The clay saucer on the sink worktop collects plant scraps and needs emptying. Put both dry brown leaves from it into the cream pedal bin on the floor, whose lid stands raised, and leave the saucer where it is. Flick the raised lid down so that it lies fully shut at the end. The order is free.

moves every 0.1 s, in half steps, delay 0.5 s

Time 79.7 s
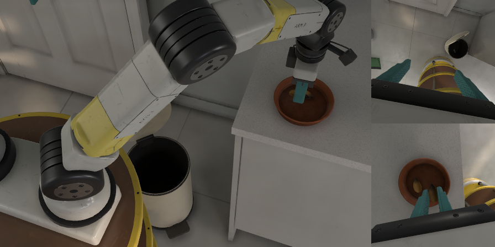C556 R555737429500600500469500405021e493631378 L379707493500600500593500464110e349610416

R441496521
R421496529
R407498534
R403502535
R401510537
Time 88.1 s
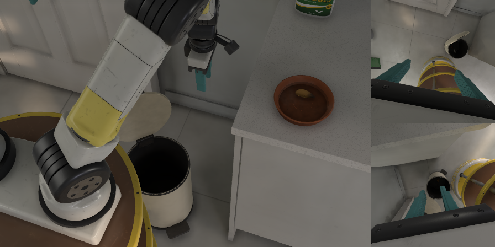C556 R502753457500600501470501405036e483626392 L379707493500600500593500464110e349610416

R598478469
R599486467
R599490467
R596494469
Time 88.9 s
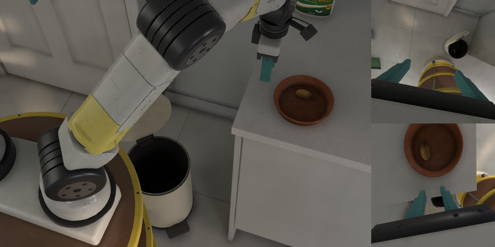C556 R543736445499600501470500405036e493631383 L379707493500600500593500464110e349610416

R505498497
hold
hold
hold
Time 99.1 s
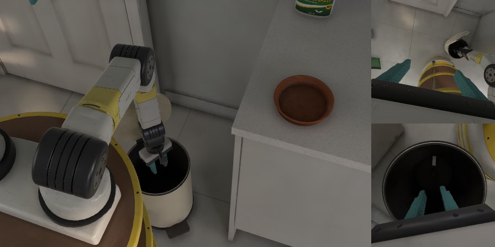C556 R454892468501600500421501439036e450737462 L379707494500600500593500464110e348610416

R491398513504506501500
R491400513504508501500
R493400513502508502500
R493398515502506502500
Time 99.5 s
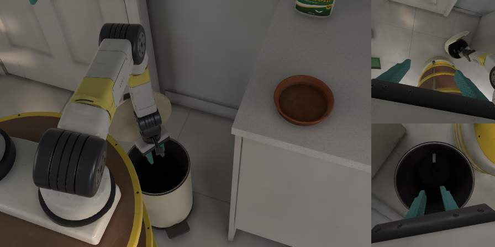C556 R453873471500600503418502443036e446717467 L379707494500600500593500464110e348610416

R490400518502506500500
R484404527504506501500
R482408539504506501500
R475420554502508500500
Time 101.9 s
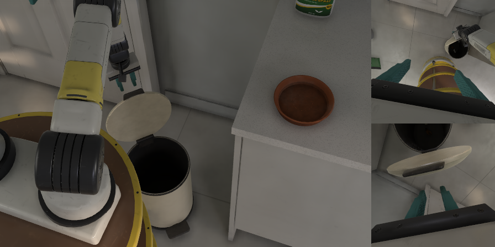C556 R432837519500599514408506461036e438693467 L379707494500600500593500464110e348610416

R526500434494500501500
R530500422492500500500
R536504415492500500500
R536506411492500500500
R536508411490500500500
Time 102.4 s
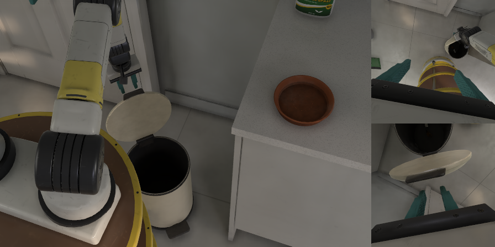C556 R434837513501599512408505461036e439690467 L379707494500600500593500464110e348610416

R533510419490500500500
R528510430494500501500
R521508449496500499500
R513504466496500499500
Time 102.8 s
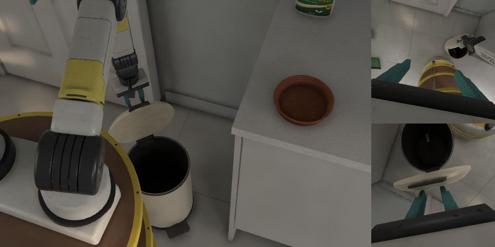C556 R441838496500600507408503461036e443686466 L379707494500600500593500464110e348610416

R506502483
hold
R500498498
hold
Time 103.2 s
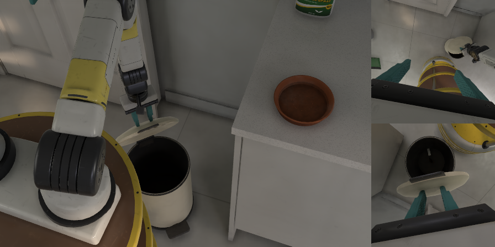C556 R448840481500600501408501461036e447685465 L379707494500600500593500464110e348610416

R498498498500500500540
R498488498500500500540
R500474500500500500540
R500454500500500500540
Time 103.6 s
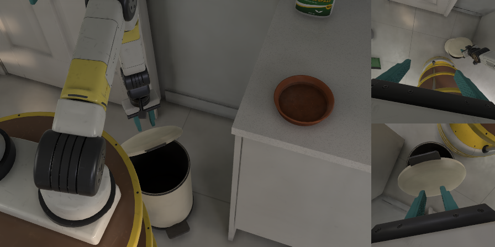C556 R449841478500600500408500461036e447686465 L379707494500600500593500464110e348610416

R500436498500500500540
R500420498500500500540
R500414498500500500540
R500418498500500500534
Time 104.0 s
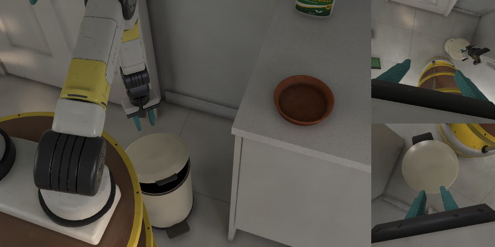C556 R449838478500600500408500461036e447683464 L379707494500600500593500464110e348610416

R500426498
R500444500
R500464498
R500482498
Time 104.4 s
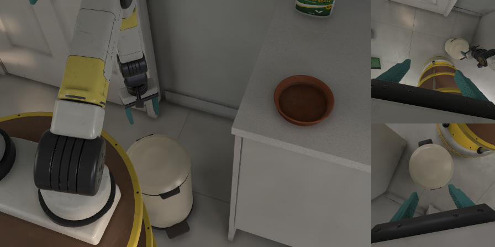C556 R449819478500600501408501461076e449667459 L379707493500600500593500464110e348610416

hold
hold
hold
hold
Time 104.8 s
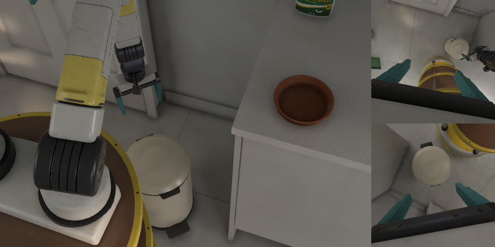C556 R449809478500600501408500461110e450656453 L379707494500600500593500464110e349610416

hold
hold
hold
hold
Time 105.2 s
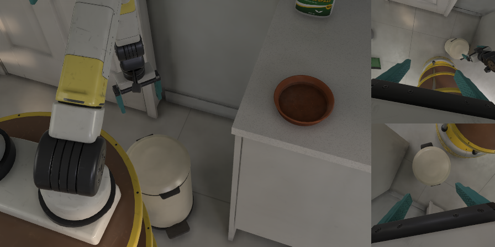C556 R449808478500600500408500461110e450656452 L379707494500600500593500464110e348610416

hold
hold
hold
hold
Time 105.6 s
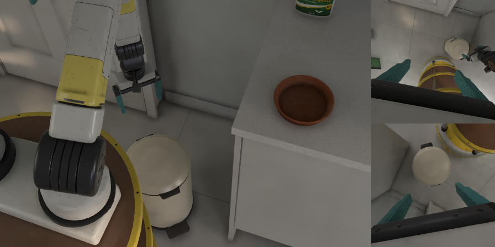C556 R449808478500600500408500461110e451656452 L379707494500600500593500464110e348610416

hold
hold
hold
hold
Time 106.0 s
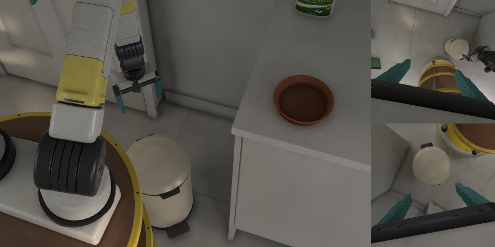C556 R449808478500600500408500461110e451656452 L379707494500600500593500464110e348610416

done
